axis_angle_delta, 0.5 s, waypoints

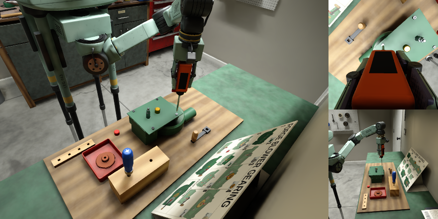R 660 108 266, 0 0 -100, -67 -75 0, 41. Camera 994 -318 623, -51 54 -68, 67 74 8

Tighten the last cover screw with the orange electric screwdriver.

position: 0.0 -8.7 0.9; rotation: 0.02 0.01 -1.00 2.3; gripper: 3.2
